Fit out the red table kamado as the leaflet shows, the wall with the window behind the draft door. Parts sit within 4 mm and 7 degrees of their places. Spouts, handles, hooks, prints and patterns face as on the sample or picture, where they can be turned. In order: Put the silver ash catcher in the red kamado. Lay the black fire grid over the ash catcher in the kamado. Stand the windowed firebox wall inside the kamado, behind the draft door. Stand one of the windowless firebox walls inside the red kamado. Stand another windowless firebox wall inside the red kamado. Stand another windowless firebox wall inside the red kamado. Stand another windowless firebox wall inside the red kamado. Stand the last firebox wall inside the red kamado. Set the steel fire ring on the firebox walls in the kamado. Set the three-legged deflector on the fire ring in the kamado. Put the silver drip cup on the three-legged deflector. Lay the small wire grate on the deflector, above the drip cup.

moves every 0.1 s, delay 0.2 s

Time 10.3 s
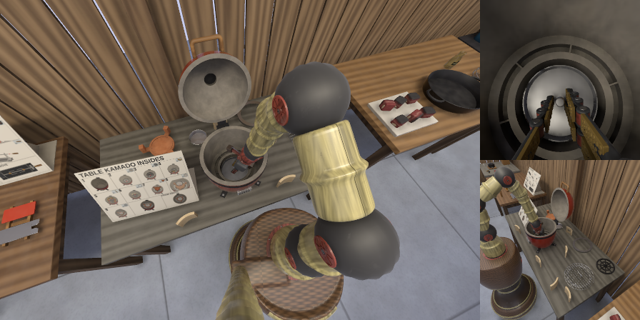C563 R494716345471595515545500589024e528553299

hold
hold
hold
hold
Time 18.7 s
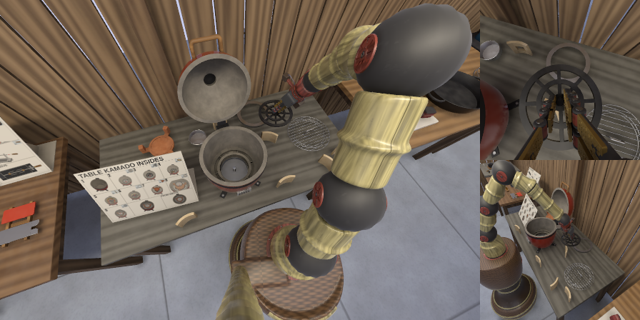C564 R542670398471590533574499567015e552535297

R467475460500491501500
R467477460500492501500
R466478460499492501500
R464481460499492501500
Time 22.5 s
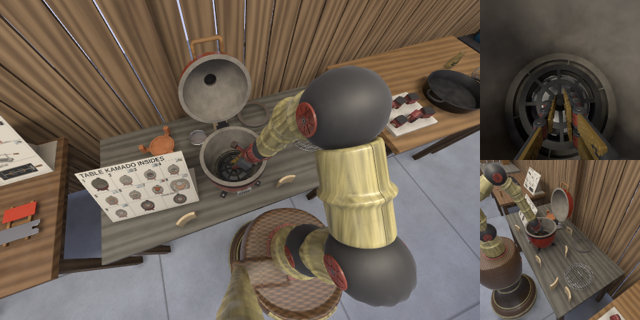C563 R494705345460590520544500590015e534548290

hold
hold
hold
hold
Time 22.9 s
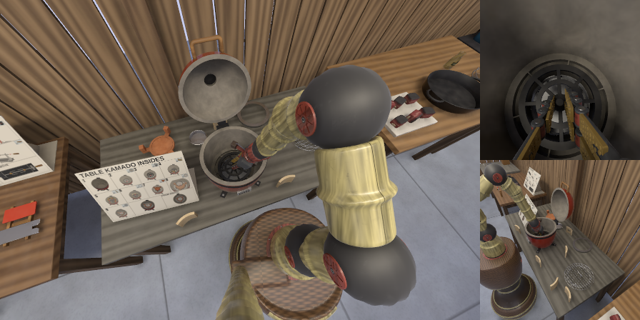C563 R494705345461590520544499590024e534548290

hold
R502490497499500500506
R504478497
R506463499500500501500
R507453500501500501533
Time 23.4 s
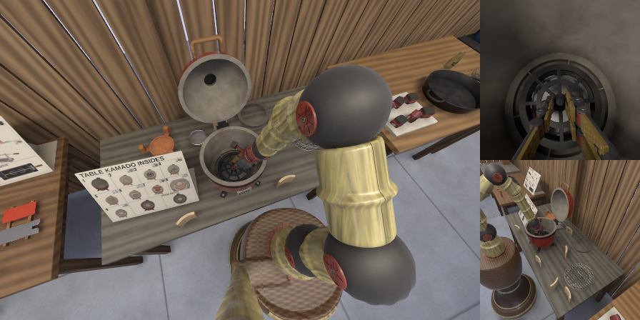C563 R495702344461590519544500590024e535544288

R507446503501500502500
R506445506501500503500
R506445508500499503500
R506446510500499503500
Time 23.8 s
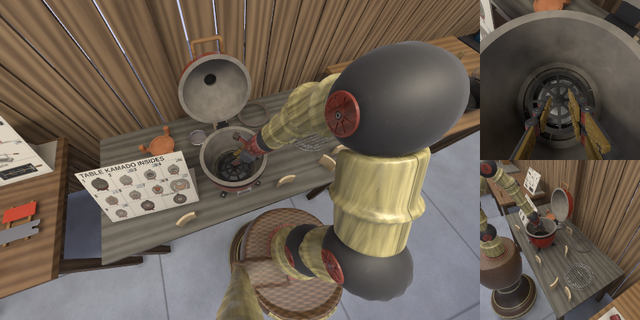C563 R497686345460589520544499590038e538534280

R507448512501500503500
R508451515501500503500
R509458518501499502500
R510467522501499502500
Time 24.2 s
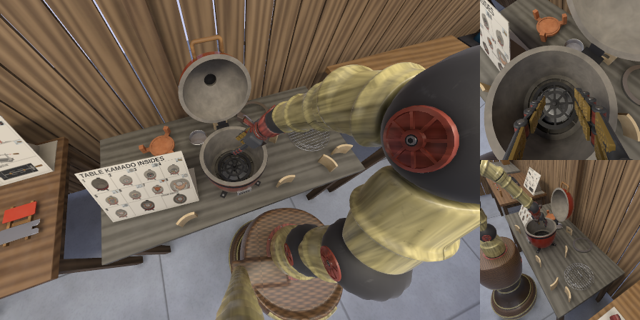C563 R499661350455587522543500590057e544525263

R512477528501500502500
R513484531
R511494526500500501500
R508502518
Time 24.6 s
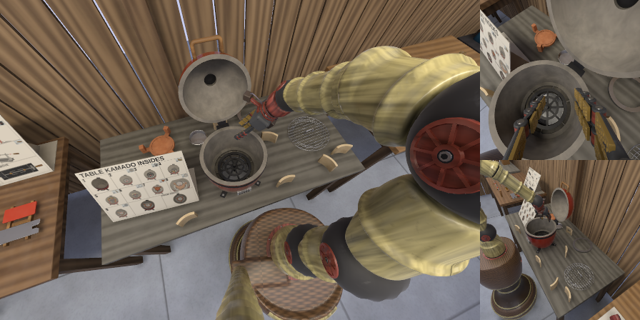C563 R504649361453585522543500590057e545525265

R504504507
R502500501
hold
hold
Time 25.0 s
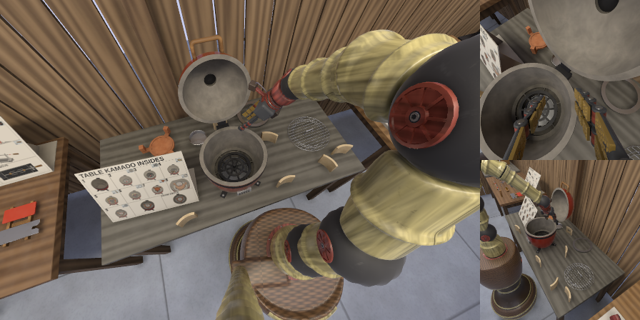C564 R506650367452585522542501591057e545526269

hold
hold
B498500504
B493500516
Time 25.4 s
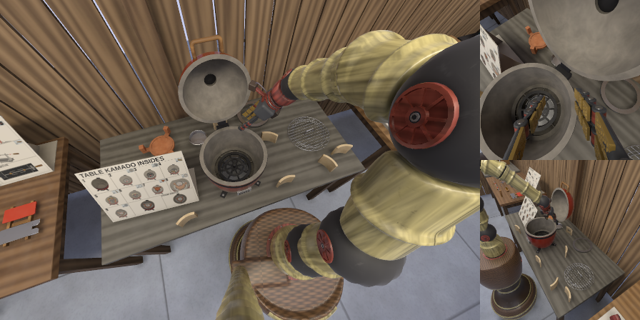C563 R506649367452585522543500590057e545526270

B486499533
B479499549
B473498561
B470498567
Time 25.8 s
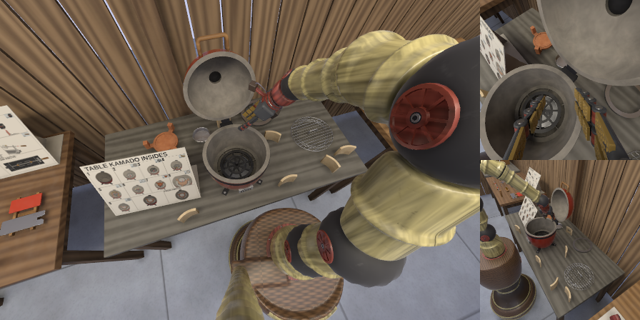C564 R506650366452585522543501590057e545526268

B471498567
B473498562
B477498552
B484499538
